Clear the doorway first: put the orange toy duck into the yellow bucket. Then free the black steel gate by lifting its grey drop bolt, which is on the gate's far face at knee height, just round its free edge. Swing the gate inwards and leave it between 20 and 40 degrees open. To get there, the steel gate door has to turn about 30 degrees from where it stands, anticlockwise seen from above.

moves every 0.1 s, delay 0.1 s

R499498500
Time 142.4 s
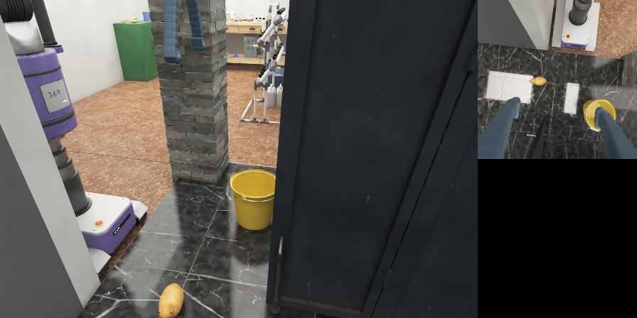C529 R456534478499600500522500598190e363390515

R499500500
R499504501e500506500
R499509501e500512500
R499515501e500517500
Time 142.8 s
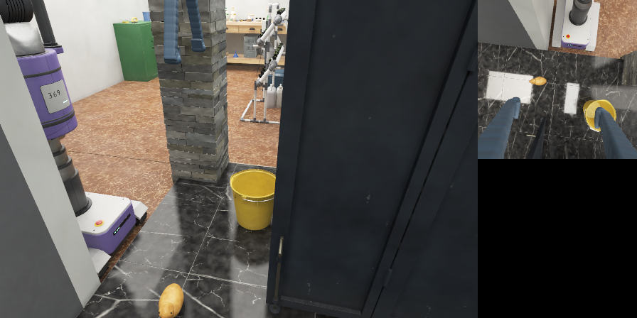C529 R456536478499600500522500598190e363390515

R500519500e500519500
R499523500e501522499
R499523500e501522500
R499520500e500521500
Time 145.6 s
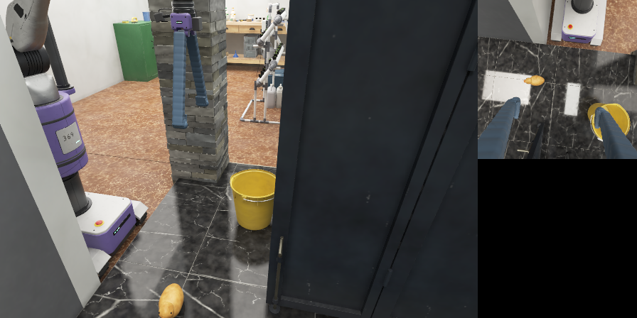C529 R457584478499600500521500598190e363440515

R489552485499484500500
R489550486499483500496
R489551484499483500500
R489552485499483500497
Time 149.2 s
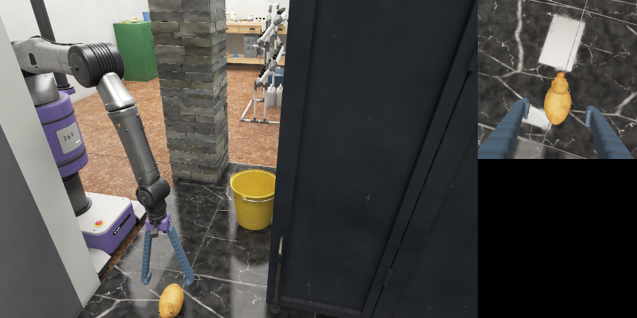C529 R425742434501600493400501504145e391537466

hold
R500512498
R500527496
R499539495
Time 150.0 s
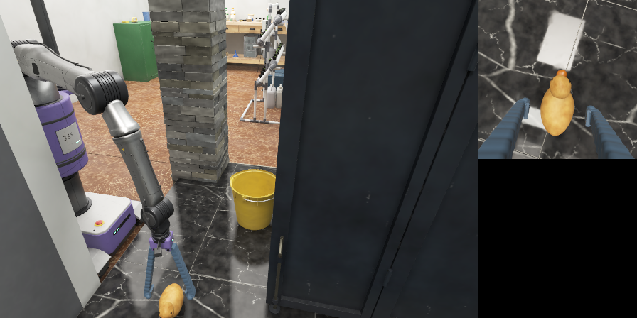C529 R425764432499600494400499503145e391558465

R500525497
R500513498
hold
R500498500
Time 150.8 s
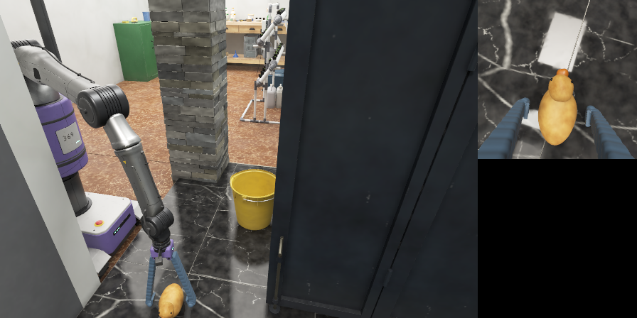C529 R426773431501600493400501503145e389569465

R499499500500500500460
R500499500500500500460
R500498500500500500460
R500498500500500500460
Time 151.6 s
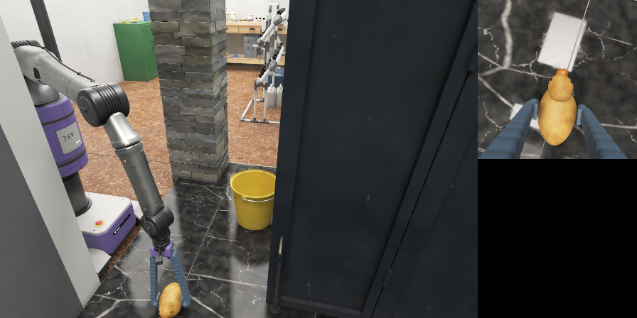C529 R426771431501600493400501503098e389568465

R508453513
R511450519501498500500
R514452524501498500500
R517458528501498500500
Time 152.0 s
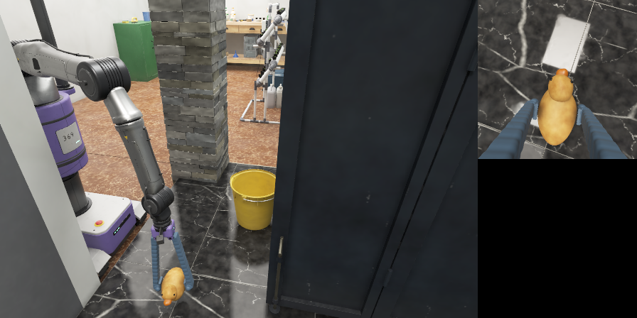C529 R430752438503600492400503500098e393548468

R521461533501498499500
R523466536501498499500
R524471539501497499500
R525474542501497499500
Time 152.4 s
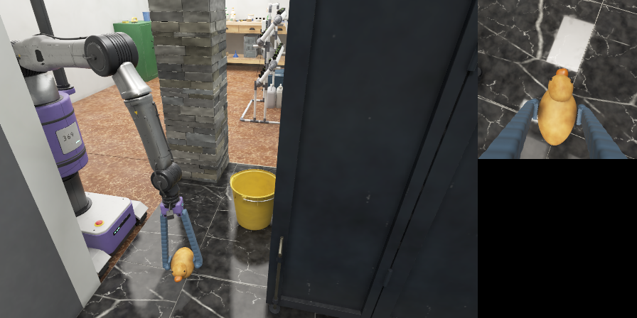C529 R439737452505600492400505497098e399532478

R526475543501497498500
R526475542501498498500
R525475541502497498500
R525475542502497498500
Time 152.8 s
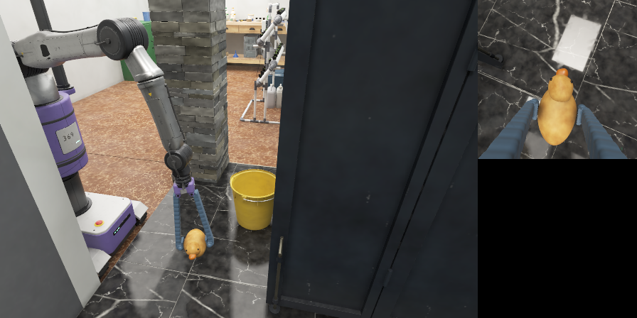C529 R451727470508599492400507493098e405522493

R525475542501497498500
R526475542501497498500
R525475542501498498500
R525475542501498497500
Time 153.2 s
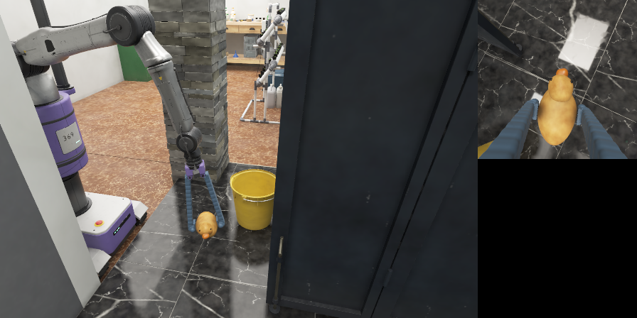C529 R462716488511599493401510489098e408514507

R525476541501497497500
R526476542501497498500
R526478543501497498500
R527480544501497498500
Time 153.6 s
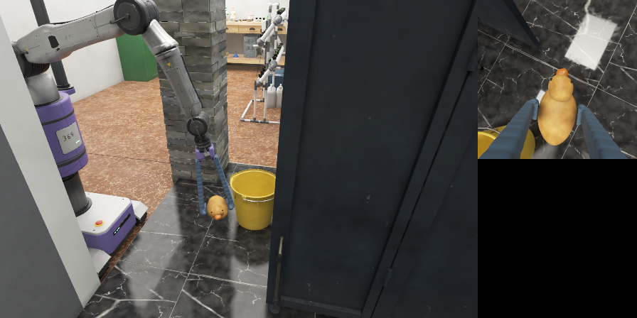C529 R473707506514599494402513485098e410506521

R528481544501497497500
R528484544501497497500
R527487545
R528488546501498497500
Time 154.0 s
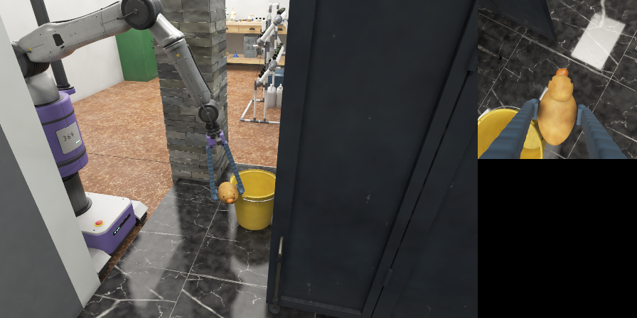C529 R486700524517598494403516482098e411503535

R527491546501497497500
R528493546501497497500
R528495546501498498500
R528497545501498497500
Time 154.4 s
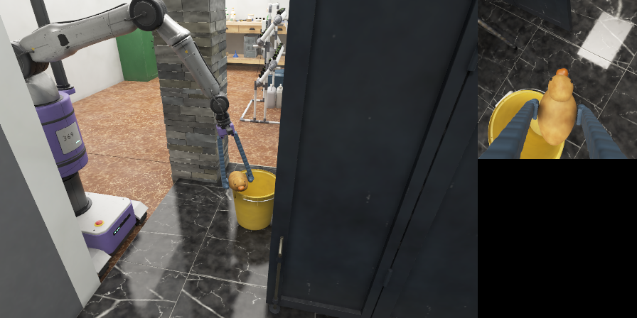C529 R498697544519598495404518478098e413506548

R528498546501497497500
R528499546501497497500
R529498545501498497500
R526499541501498497500
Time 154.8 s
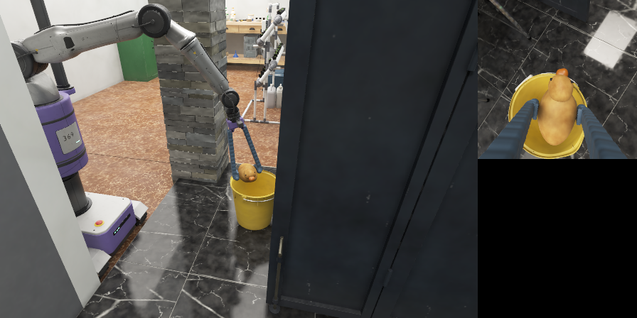C529 R510698564521598496405520475098e415513561

R521499534501498497500
R514498522
R506497510501499498500
hold
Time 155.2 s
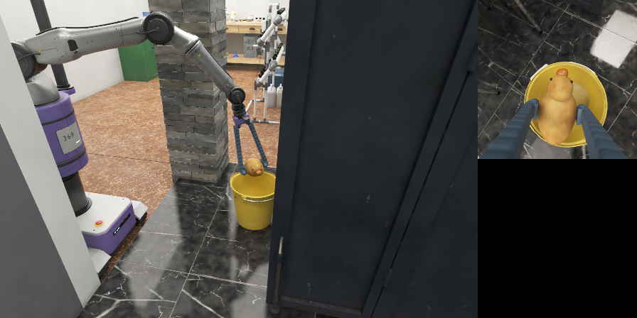C529 R519698576524597497406522473098e415520569

hold
hold
hold
hold
hold
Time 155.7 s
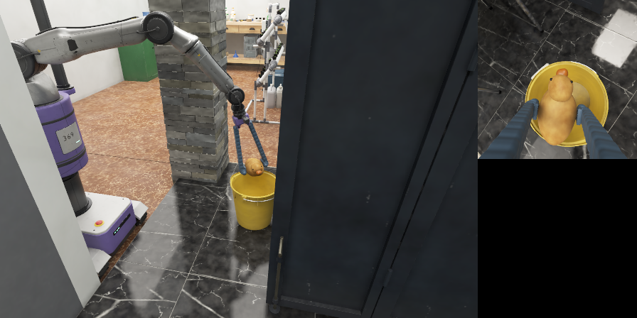C529 R519698576524597497406523473098e415520569

hold
R500512498
R500527496
R501541496
R501544496
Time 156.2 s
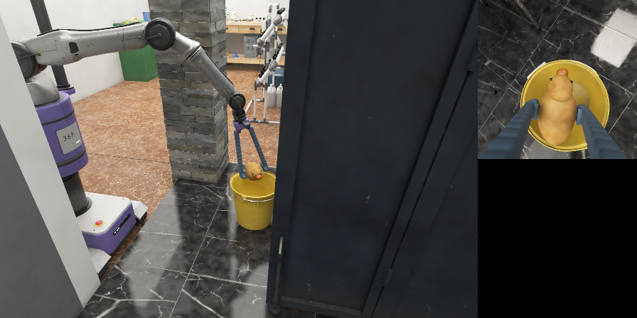C529 R519706575523597497406522473098e416526568

R501548497
R499549498
R498548500
R498549500
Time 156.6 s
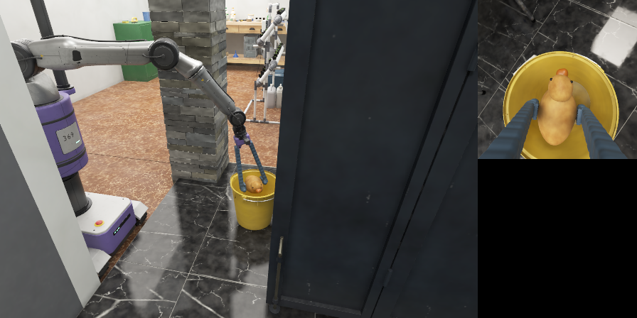C529 R519728574523597497406521473098e418546568

R499550500
R499549500
R498548500
R498547500
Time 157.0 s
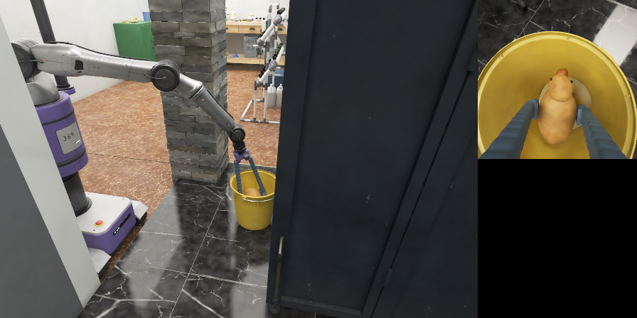C529 R518750574523597497406521473098e416569568

R499541499
R500533499
R501525500
R500520500
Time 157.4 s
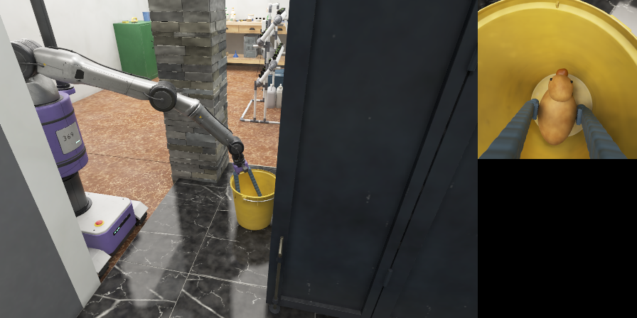C529 R517767574523597497406521473098e411592567

R501510500
R501502500500500499529
hold
hold
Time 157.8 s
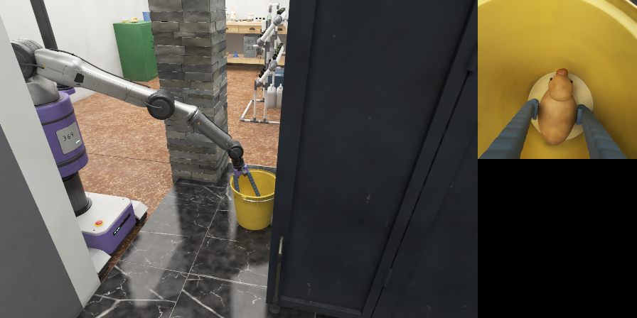C529 R517771574524597497406522473105e408602566

hold
hold
hold
R499484500500500501500
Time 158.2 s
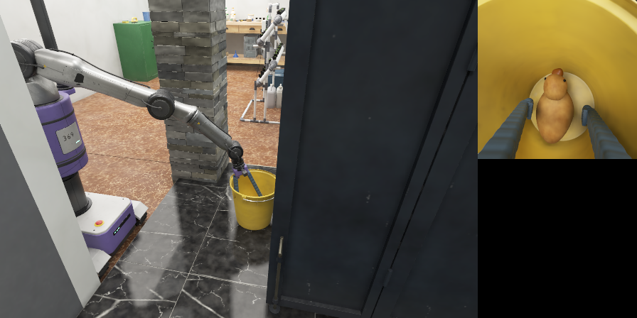C529 R518771574524597497406523473127e407602566

R499469500500500502500
R501456500
R499456500
R499453500500500501500
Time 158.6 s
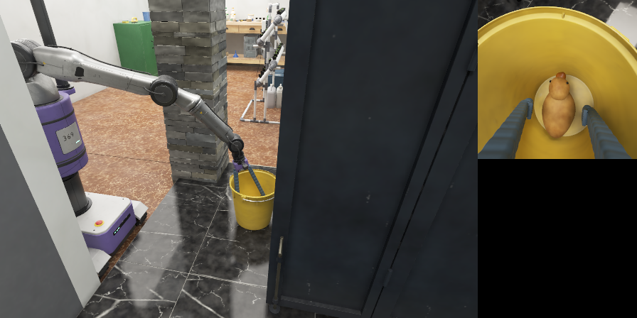C529 R518759574524597497406522473127e413586567

R499452500501500500500
R500450500501500499500
R500448500502500497500
R499446498502500497500
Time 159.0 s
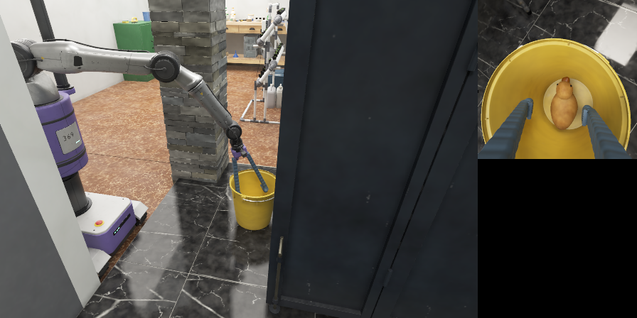C529 R518739574527596499407526473127e418559567

R499444494502500496500
R499445488501501496500
R499449479501502495500
R498455472502503495500
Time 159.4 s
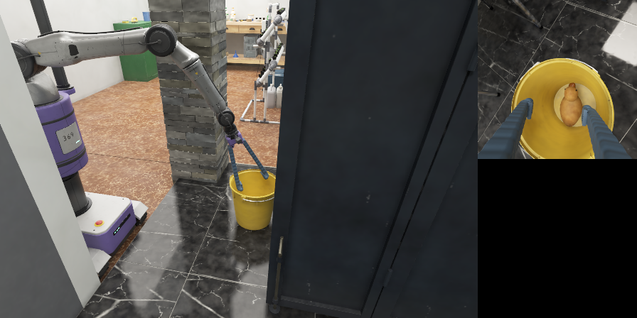C529 R517716570535593501410535475127e418531564

R497461463502504495500
R497467456501505495494
R497477453501506495500
R497482449501506494493
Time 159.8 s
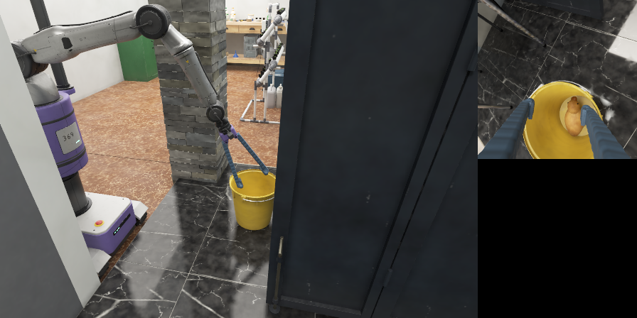C529 R516701554544590501412543481121e415514554

R496485445501506494500
R496486446501507494493
R496486446500507493500
R496487446500507493493
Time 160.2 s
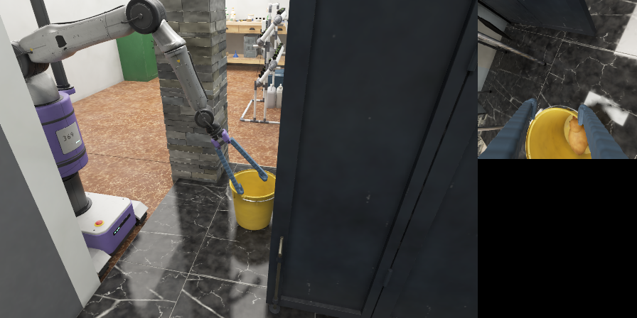C529 R514695531552585499415552491108e413507539

R496487446500507493500
R496487446499507492493
R496486447499507492500
R496486447499507492493
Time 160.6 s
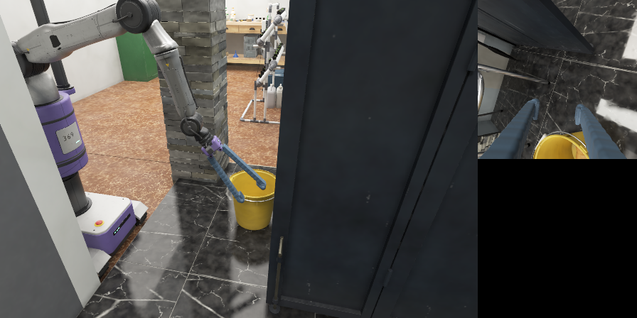C529 R512690508561579493421561499094e410506525

R497486447499507491500
R496487447498507491493
R496487447498507491500
R495487448498507490493
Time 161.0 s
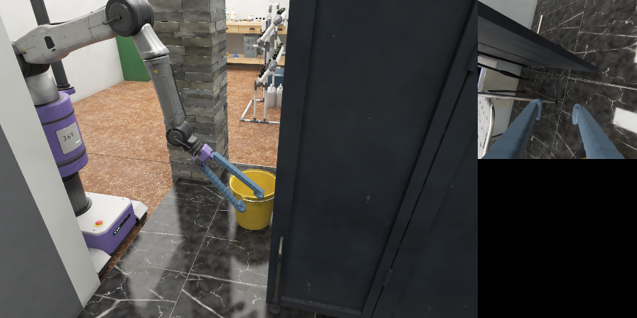C529 R511685485570571486429571506080e407507511

R495487447497507490500
R495487446497507490493
R496485447497506490500
R496486447497506489493
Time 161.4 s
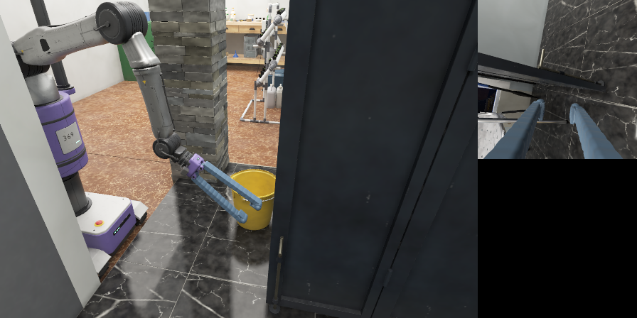C529 R509680463577560478441580510066e404511498

R496486447496507488500
R496487448496507488495
R495486449495506488500
R495487452495506489500
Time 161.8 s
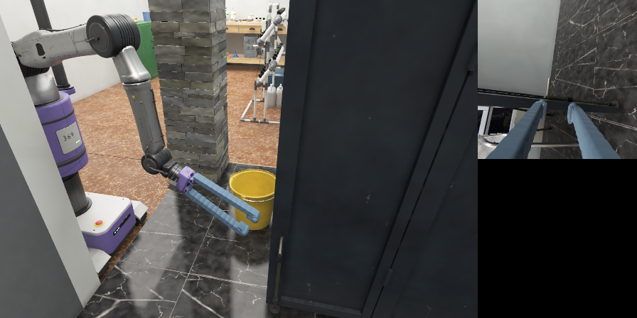C529 R508675440583546468455589510054e400519485

R496490462496505491500
R498492474497504493500
R498495487498502496500
hold
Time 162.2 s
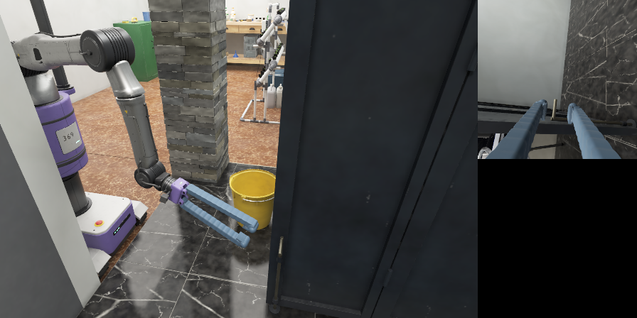C529 R506672425586535462465593508054e397528477

hold
hold
hold
R512502495
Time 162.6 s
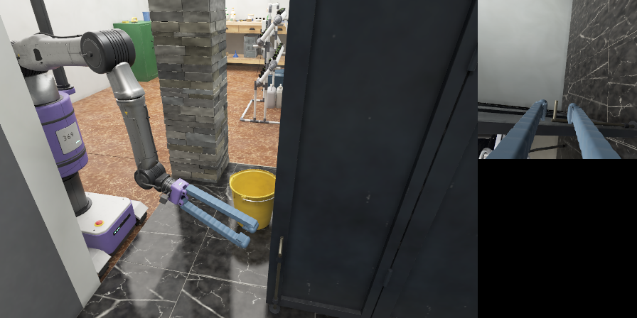C529 R506671425586534461466594508054e397529477

R525505489500500500497
R534509485
R538508483
R536509484
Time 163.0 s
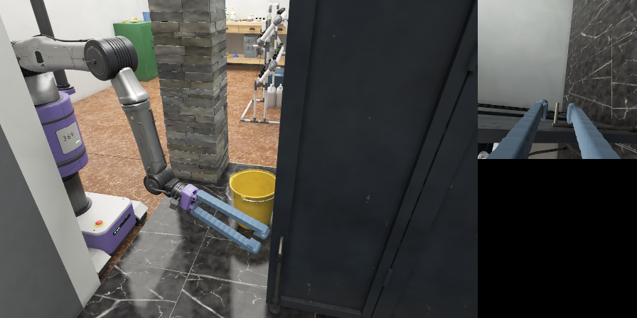C529 R518675420586534461466594507051e398534477

R532508486
R526507489
R521506491
R511502494
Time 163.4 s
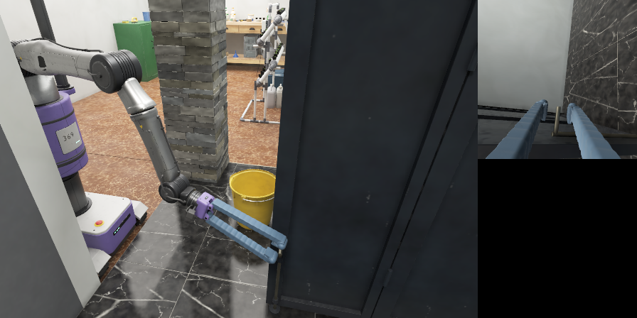C529 R531680414586534462466594508051e400545478

hold
hold
hold
R500498500500500500460
